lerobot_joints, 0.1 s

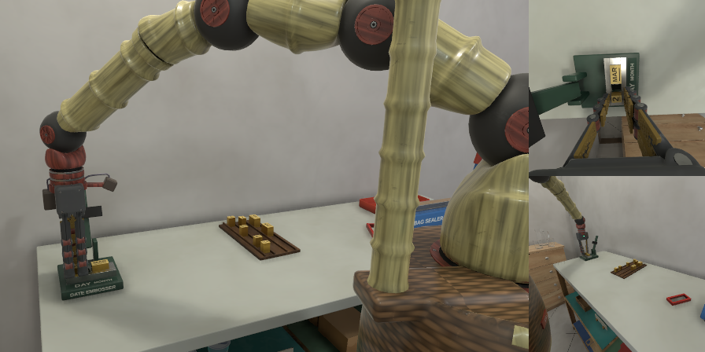R joints -60 59 16 52 0 53 -49, 421 675 855, 0 -1 -100, -94 -33 1, 28. Torso joints 283. Camera -480 420 1281, 96 -15 -25, -14 -99 3
{"j1.pos": -59.9, "j2.pos": 58.6, "j3.pos": 15.6, "j4.pos": 52.4, "j5.pos": 0.0, "j6.pos": 53.4, "j7.pos": -49.3, "grip.pos": 21, "t1.pos": 282.6}

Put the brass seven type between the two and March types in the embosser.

{"j1.pos": -59.8, "j2.pos": 58.3, "j3.pos": 15.6, "j4.pos": 52.6, "j5.pos": 0.1, "j6.pos": 53.5, "j7.pos": -49.3, "grip.pos": 21, "t1.pos": 282.6}
